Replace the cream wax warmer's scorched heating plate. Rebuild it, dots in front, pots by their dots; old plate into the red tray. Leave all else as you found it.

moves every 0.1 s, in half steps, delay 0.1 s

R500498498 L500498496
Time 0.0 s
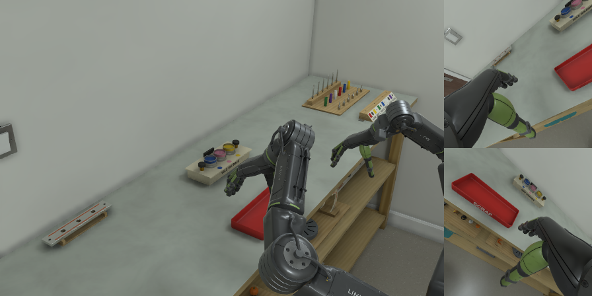C527 R597676562500600500416500555096t515488623i521606624m504606625r487607622l472604602e680670564 L520660501500600500583500444096t515512623i521394624m504394625r487393622l472396602e529644417

R500494498 L500496496
R500486496e500490500 L500488498e500490502
R500476496e502478500 L502476498e500478502
R500466498e502468500 L502466496e500468500
R502458498e502462500 L500460496e500462500
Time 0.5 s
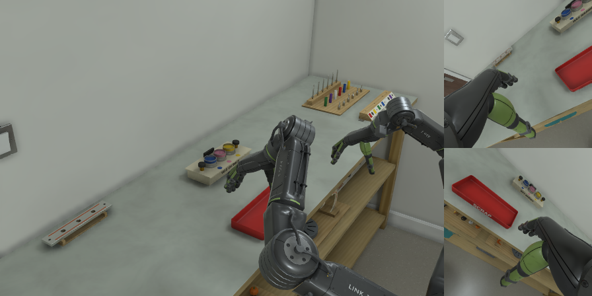C527 R597673562500600500416500555096t515488623i521606624m504606625r487607622l472604602e680668564 L520657501500600500583500444096t515512623i521394624m504394625r487393622l472396602e529641418

R500450496e498456500 L500450498e502454502
R500444496e494454502 L500442498e504450504
R500448498e498456500 L502450496e502454502
R502456498e502458500 L502458496e500458500
R502456496e502458500 L500456496e500458502
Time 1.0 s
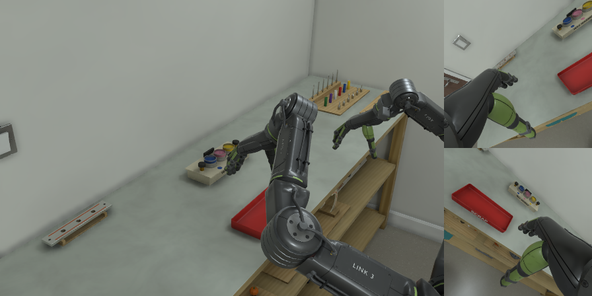C527 R597660562500600500416500555096t515488623i521606624m504606625r487607622l472604602e679656564 L520644501500600500583500444096t515512623i521394624m504394625r487393622l472396602e530629418

R500454496e500456500 L500452498e502456502
R500456496e500458500 L500456498e500458502
R500458498e502460500 L500458496e500460500
R500460498e502460500 L500460496e500462500
R502456496e500462500 L502458496e500460502
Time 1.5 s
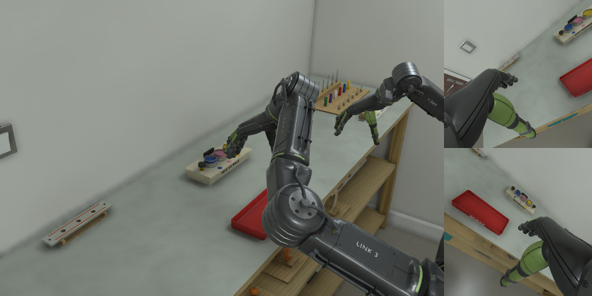C527 R597648562500600500416500555096t515488623i521606624m504606625r487607622l472604602e679644564 L520632501500600500583500444096t515512623i521394624m504394625r487393622l472396602e530618418

R502454496e500460500 L502456496e500458502
R500456496e500458500 L502456498e500458502
R500458498e502458500 L500458498e500458500
R500456498e502458500 L500456496e500458500
R502454496e500458500 L500454496e500458500
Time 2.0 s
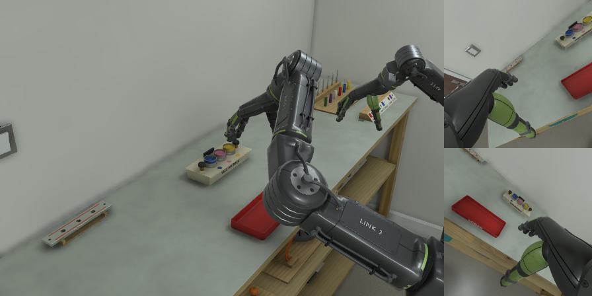C527 R597637562500600500416500555096t515488623i521606624m504606625r487607622l472604602e679633564 L520621501500600500583500444096t515512623i521394624m504394625r487393622l472396602e530606418

R502454496e500458500 L500454496e500458502
R500454496e500456500 L502454496e500458502
R500456496e500456500 L502458496e500458502
R500460496e504460500 L502462496e498460500
R502470498e506466498 L500472496e498466498
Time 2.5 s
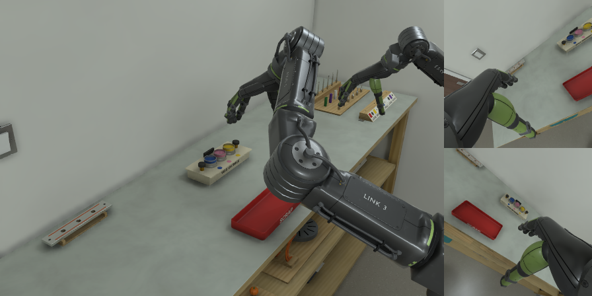C527 R597625562500600500416500555096t515488623i521606624m504606625r487607622l472604602e679621564 L520609501500600500583500444096t515512623i521394624m504394625r487393622l472396602e530594418

R502482498e506478498 L500482496e498480500
R500492496
hold
hold
hold
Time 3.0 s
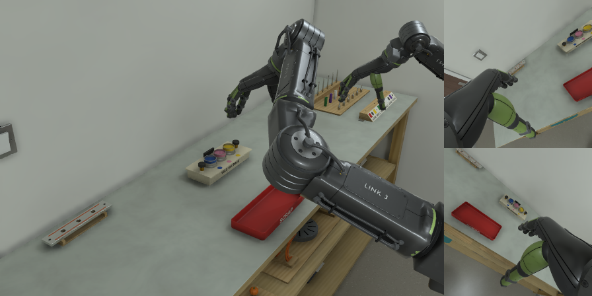C527 R597622562500600500416500555096t515488623i521606624m504606625r487607622l472604602e680616564 L520606501500600500583500444096t515512623i521394624m504394625r487393622l472396602e529590417

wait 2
B500496504
B500490511
B500483520
B500476527
B500469534
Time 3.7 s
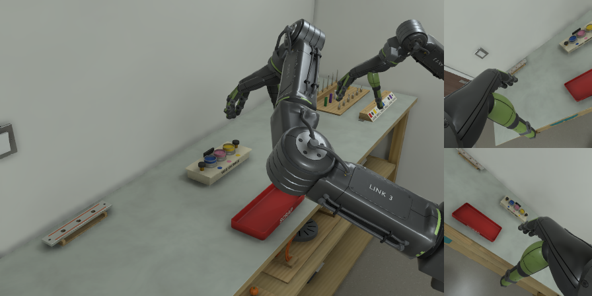C527 R595622563500600500415500552096t515488623i521606624m504606625r487607622l472604602e678616568 L520606500500600500585500447096t515512623i521394624m504394625r487393622l472396602e532590417

B500464540
B501459546
B501455551
B501450556
B502447559
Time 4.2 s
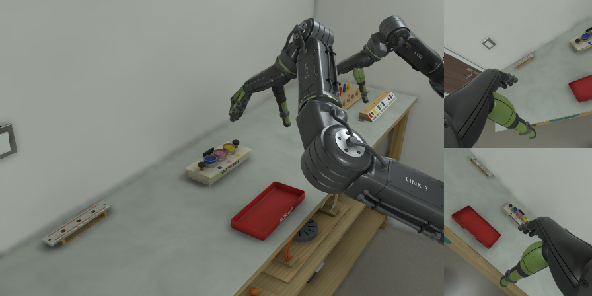C527 R586622573500600500407500538096t515488623i521606624m504606625r487607622l472604602e667616591 L522606498500600500592500461096t515512623i521394624m504394625r487393622l472396602e547590418

B502444562
B502442565
B502440567
B503440568
B502441567
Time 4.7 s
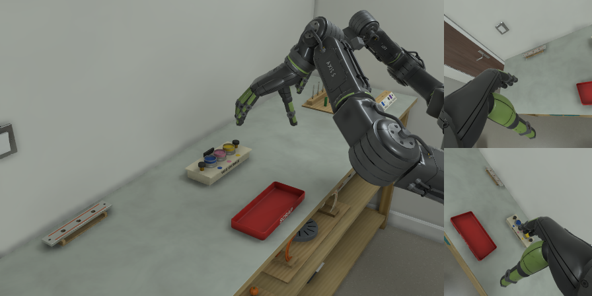C527 R569622584500600500401500514096t515488623i521606624m504606625r487607622l472604602e643616621 L525606497500600500599500485096t515512623i521394624m504394625r487393622l472396602e568590425

B502442566
B502443564
B502445561
B502449557
B501453553
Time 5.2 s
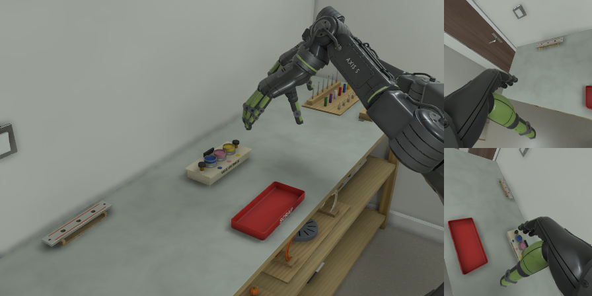C527 R549622591500600500401500489096t515488623i521606624m504606625r487607622l472604602e612616645 L529606495500600500600500510096t515512623i521394624m504394625r487393622l472396602e588590436

L502498496 B501458548
B500463542
B500468535
B500474529
B500480522
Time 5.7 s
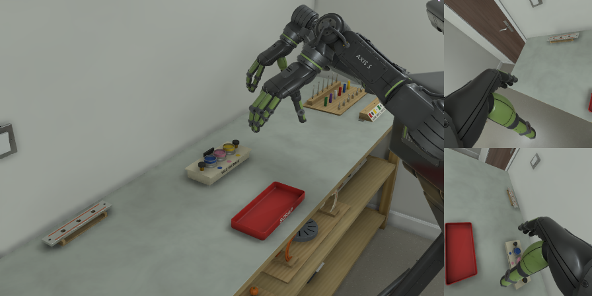C527 R535622593500600500404500472096t515488623i521606624m504606625r487607622l472604602e587616656 L531606495500600500596500527096t515512623i521394624m504394625r487393622l472396602e600590447

B500487515
hold
hold
hold
hold
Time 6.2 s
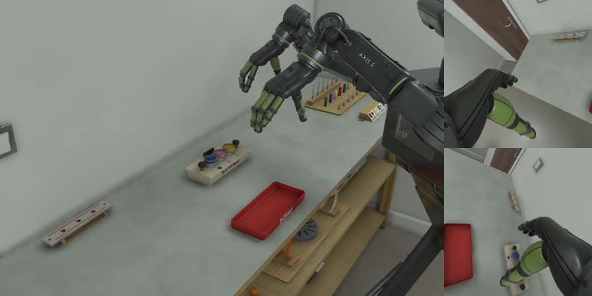C527 R531622593500600500405500468096t515488623i521606624m504606625r487607622l472604602e580616659 L531606495500600500595500531096t515512623i521394624m504394625r487393622l472396602e603590450

R502498504
hold
hold
hold
hold
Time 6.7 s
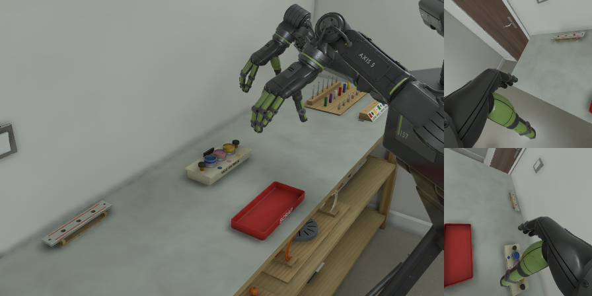C527 R531622593500600499405500468096t515488623i521606624m504606625r487607622l472604602e581616659 L532606495500600500595500531096t515512623i521394624m504394625r487393622l472396602e603590450

hold
hold
Rm500497500
Ri498500500m500480498r500487501l500497502
Ri496500500m501453483r500460494l502476507
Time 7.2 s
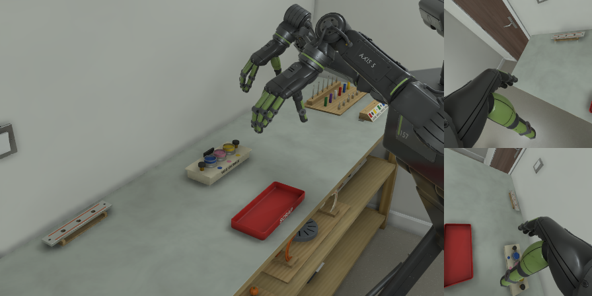C527 R531622592500600500405500468096t515488623i521606624m504606625r487607622l472604602e581616659 L532606494500600500595500531096t515512623i521394624m504394625r487393622l472396602e603590450

Ri495500500m502444459r502439468l506444494
Rm502460454r503449451l507439465
Ri498500500m501484467r502475452l504461454
Rm501497486r501495473l502490464
Rl500500488
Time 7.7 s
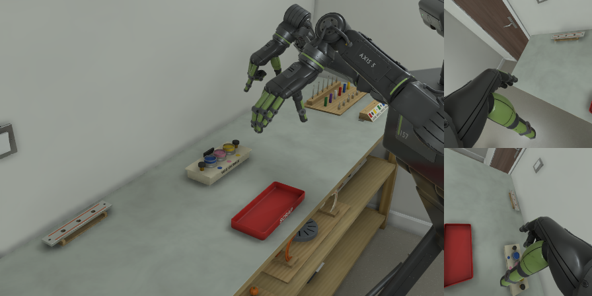C527 R531622593500600500405500468071t515488623i516604624m506544579r490540576l479538575e581616659 L532606495500600500595500531096t515512623i521394624m504394625r487393622l472396602e603590450

Rl501500497
Rl501500498
R504498494496500500500
R504500486490500498500
R505502476486502496500
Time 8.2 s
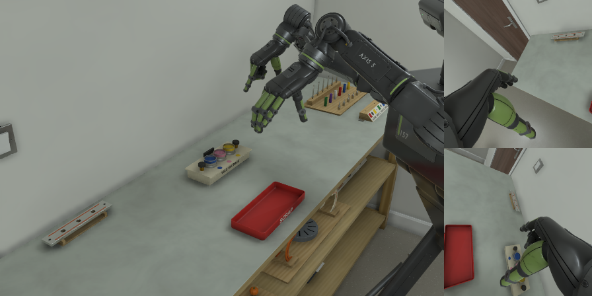C527 R531622592500600497405499468072t515488623i516605624m506544575r490540566l479538561e581616659 L532606495500600500595500531096t515512623i521394624m504394625r487393622l472396602e603590450

R505502468480502493500l500501499
R507502462474502491500
R509498456466502489500
R512496448462504485500
R514492444457506481500
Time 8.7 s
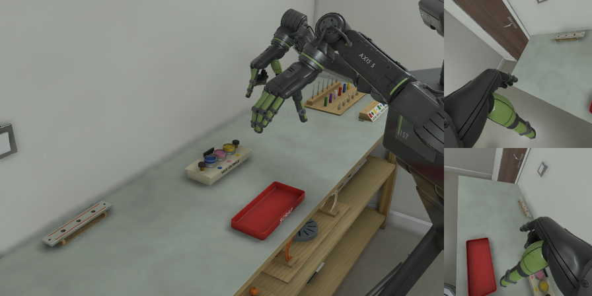C527 R532623581509596473405500470072t515488623i516605624m506544575r490540566l479539560e581618660 L532606495500600500595500531096t515512623i521394624m504394625r487393622l472396602e603590450

R516488440451508477500
R516480440447510472500
R516472440443510466500e500520502
R514464442437512460500e502522502 Le498504502
R510454448433516454500e506518504
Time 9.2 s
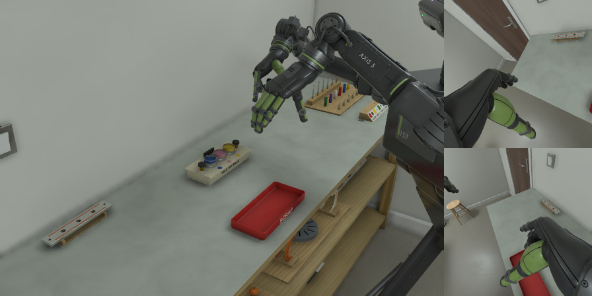C527 R536617563527566430404513475072t515488623i516605624m506544575r490540566l479539560e582621660 L532606495500600500595500531096t515512623i521394624m504394625r487393622l472396602e603590450

R505444458431518448500e508516504 Le498502500
R497438468428518440500e508520504
R485432482424518434500e512518508
R470432497424520430500e510514504
R458434515422520426500e510518504
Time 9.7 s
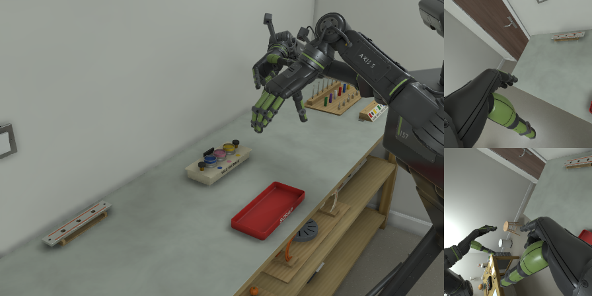C527 R534598554529489405417547470072t515488623i516605624m506544575r490540566l479539560e584626661 L532606495500600500595500531096t515512623i521394624m504394625r487393622l472396602e603590450

R443440532418520422500e512516506
R429454550416522418500e512516506
R420470568414522415500e512516506
R414492584412522415500
R409516597410524415500
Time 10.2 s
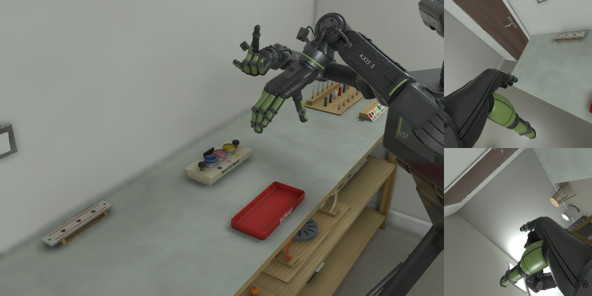C527 R513584569473422444454562436072t515488623i516605624m506544575r490540566l479539560e587630663 L532606494500600500595500531096t515512623i521394624m504394625r487393622l472396602e603590450

R411540607408528419500e514510506
R419568614408530421500
R433588616406534425500
R449608619408538431500
R469622617410544437500
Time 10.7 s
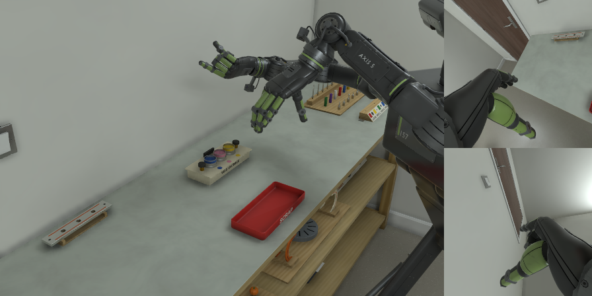C527 R488603604415453523465518408072t515488623i516605624m506544575r490540566l479539560e591632665 L532606495500600500595500531096t515512623i521394624m504394625r487393622l472396602e603590450

R491628614412550443500
R509626606411554449500e506512500
R523614597411558459500e504520498
R534596585413562471500
R540576573415564481500
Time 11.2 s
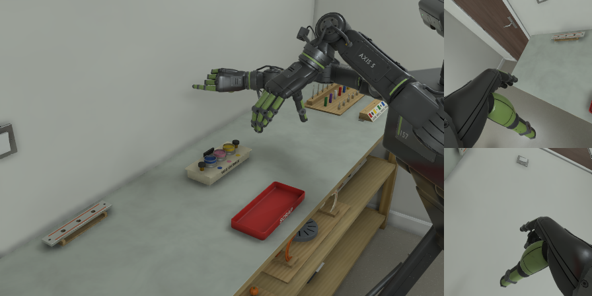C527 R488640635436535568423474441072t515488623i516605624m506544575r490540566l479539560e595633667 L532606495500600500595500531096t515512623i521394624m504394625r487393622l472396602e603590450

R542562559420564490500
R543550549426564496500
R543544539432562498500e498532492
R543538533438560500500e498528492
R543534527446558500500e498526492
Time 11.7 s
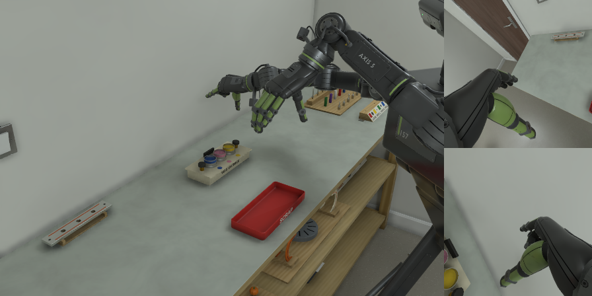C527 R501659649477584549408465518072t515488623i516605624m506544575r490540566l479539560e595640666 L532606495500600500595500531096t515512623i521394624m504394625r487393622l472396602e603590450

R541532521452556499500e496522492
R542528517460552499500e498522492
R540524513466548499500e500520494
R538522511470544499500e500516494
R534518509474540499500e500512496
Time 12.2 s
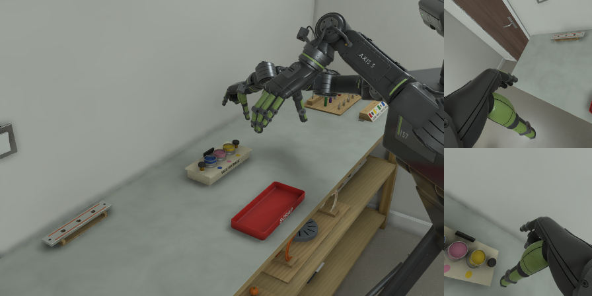C527 R512668653495598518431484571072t515488623i516605624m506544575r490540566l479539560e596646664 L532606495500600500595500531096t515512623i521394624m504394625r487393622l472396602e603590450

R530514507480534497500e500512496
R526510505484526498500e500510496
R522506503488520498500e500506498
R518504503492516498500e500504498
R512502500494510498500
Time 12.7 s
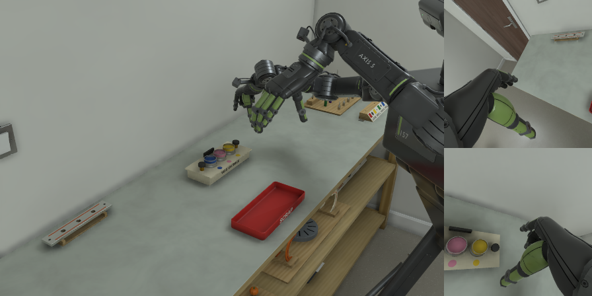C527 R519672654500600502453498588072t515488623i516605624m506544575r490540566l479539560e596649664 L532606495500600500595500531096t515512623i521394624m504394625r487393622l472396602e603590450

R506498500498506500500
hold
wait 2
R504498498
Rt500505501i500495501
R502500498t500512501i500489501e498494502
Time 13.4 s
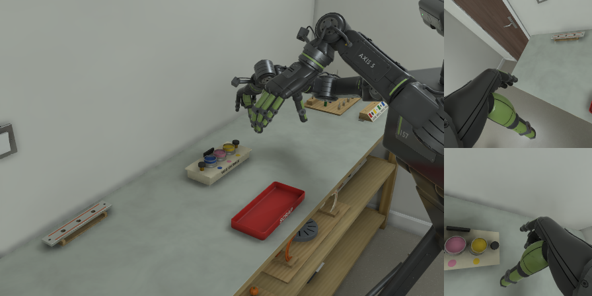C527 R520673654500600500456500590072t515488623i516605624m506544575r490540566l479539560e596649663 L532606495500600500595500531096t515512623i521394624m504394625r487393622l472396602e603590450

R500504500500502500500t500513501i500487501e498488504
R498508502500506500500t500513500i500487500e498488504
R498512502500508500500t500512500i500487500e496490502
R498516504500508500500t500513500i500487500
R496518504500510500500t500513500i500487500
